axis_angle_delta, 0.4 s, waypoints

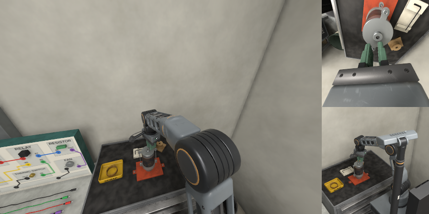R 470 83 201, -1 0 -100, 90 43 -1, 16. Base. Camera 28 143 673, 86 -23 -46, -25 -97 0

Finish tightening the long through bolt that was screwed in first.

position: 0.0 1.5 0.1; rotation: 0.01 0.00 1.00 51.2
